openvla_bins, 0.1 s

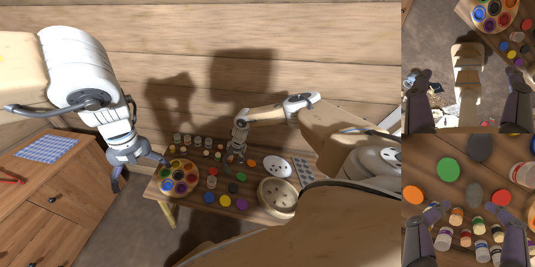R 182 164 767, 0 74 67, -97 16 -18, 61, tips 0 -39 146, 0 38 147. L -164 124 388, 0 74 67, 85 -35 39, 126, tips 0 75 146, 0 -74 147. Base. Head -32 42. Camera 743, 0 -74 -67

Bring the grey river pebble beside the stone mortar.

126 132 132 128 126 126 123 128 128 128 128 128 128 128 128 128 128 128 128 255 128 128 128 128 128 128 128 128 128 128 128
